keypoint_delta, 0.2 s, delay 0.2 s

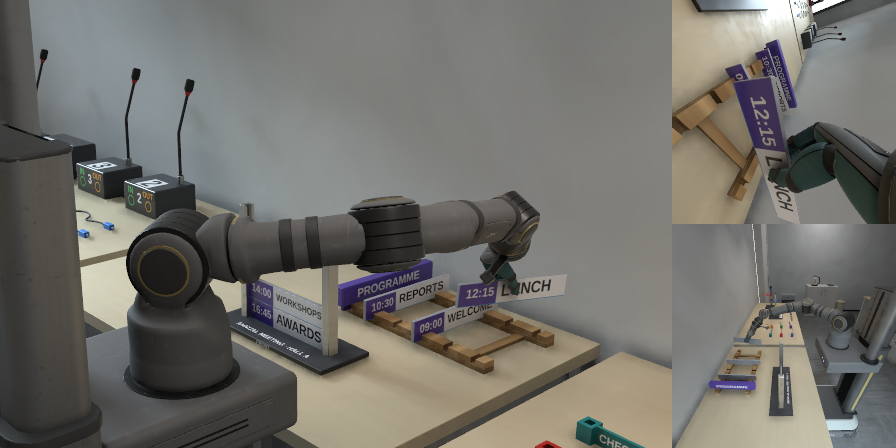R 297 575 1486, 47 85 25, -43 -2 90, 3, tips 13 31 105, 20 47 105, 6 47 105. Base. Camera 698, 0 30 95, 100 -1 0

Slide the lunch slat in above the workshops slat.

R482415517505499479516499473t502513496i498494498m499494497 B500500500
